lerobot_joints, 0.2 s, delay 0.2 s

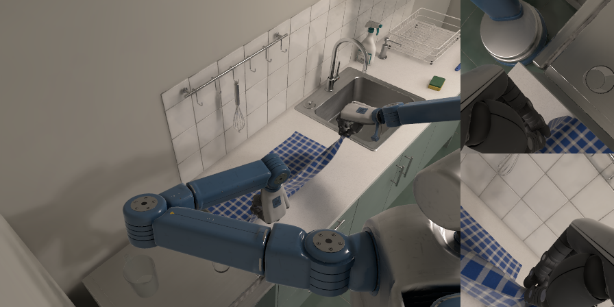R joints 97 19 -131 74 32 -1 68, 931 4 203, 29 14 -94, 57 77 30, 0, tips 20 53 178, 30 70 178, 5 69 178, -18 70 173, -39 73 155. L joints 75 74 -93 133 69 -81 -85, 520 408 214, 55 39 -74, 62 41 67, 0, tips 14 -58 175, 28 -68 177, 5 -74 180, -18 -70 173, -39 -73 155. Torso joints 623. Camera -367 419 1425, 70 5 -72, 1 -100 -6
{"right_j1.pos": 96.8, "right_j2.pos": 18.8, "right_j3.pos": -131.2, "right_j4.pos": 73.6, "right_j5.pos": 32.3, "right_j6.pos": -1.1, "right_j7.pos": 68.4, "right_grip.pos": 0, "right_thumb_x.pos": 19.7, "right_thumb_y.pos": 53.4, "right_thumb_z.pos": 177.7, "right_index_x.pos": 30.2, "right_index_y.pos": 70.0, "right_index_z.pos": 177.8, "right_middle_x.pos": 5.5, "right_middle_y.pos": 69.4, "right_middle_z.pos": 177.7, "right_ring_x.pos": -17.5, "right_ring_y.pos": 70.2, "right_ring_z.pos": 172.8, "right_little_x.pos": -39.4, "right_little_y.pos": 72.6, "right_little_z.pos": 155.3, "left_j1.pos": 75.1, "left_j2.pos": 74.1, "left_j3.pos": -93.4, "left_j4.pos": 132.9, "left_j5.pos": 69.0, "left_j6.pos": -81.2, "left_j7.pos": -84.6, "left_grip.pos": 0, "left_thumb_x.pos": 14.3, "left_thumb_y.pos": -58.2, "left_thumb_z.pos": 175.5, "left_index_x.pos": 27.8, "left_index_y.pos": -68.2, "left_index_z.pos": 177.2, "left_middle_x.pos": 4.8, "left_middle_y.pos": -74.2, "left_middle_z.pos": 179.7, "left_ring_x.pos": -17.7, "left_ring_y.pos": -70.0, "left_ring_z.pos": 172.8, "left_little_x.pos": -39.4, "left_little_y.pos": -73.2, "left_little_z.pos": 155.5, "t1.pos": 623.3}

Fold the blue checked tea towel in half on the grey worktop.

{"right_j1.pos": 94.8, "right_j2.pos": 20.8, "right_j3.pos": -135.7, "right_j4.pos": 76.2, "right_j5.pos": 33.0, "right_j6.pos": -0.8, "right_j7.pos": 68.4, "right_grip.pos": 0, "right_thumb_x.pos": 22.5, "right_thumb_y.pos": 74.7, "right_thumb_z.pos": 170.7, "right_index_x.pos": 29.3, "right_index_y.pos": 63.3, "right_index_z.pos": 175.1, "right_middle_x.pos": 6.4, "right_middle_y.pos": 65.7, "right_middle_z.pos": 175.6, "right_ring_x.pos": -17.5, "right_ring_y.pos": 70.5, "right_ring_z.pos": 172.8, "right_little_x.pos": -39.2, "right_little_y.pos": 73.5, "right_little_z.pos": 155.3, "left_j1.pos": 68.1, "left_j2.pos": 69.6, "left_j3.pos": -99.0, "left_j4.pos": 135.4, "left_j5.pos": 58.6, "left_j6.pos": -76.9, "left_j7.pos": -76.2, "left_grip.pos": 0, "left_thumb_x.pos": 25.8, "left_thumb_y.pos": -96.0, "left_thumb_z.pos": 158.4, "left_index_x.pos": 27.5, "left_index_y.pos": -48.7, "left_index_z.pos": 168.7, "left_middle_x.pos": 6.5, "left_middle_y.pos": -59.6, "left_middle_z.pos": 172.3, "left_ring_x.pos": -17.7, "left_ring_y.pos": -70.7, "left_ring_z.pos": 172.7, "left_little_x.pos": -39.3, "left_little_y.pos": -73.7, "left_little_z.pos": 155.5, "t1.pos": 623.3}
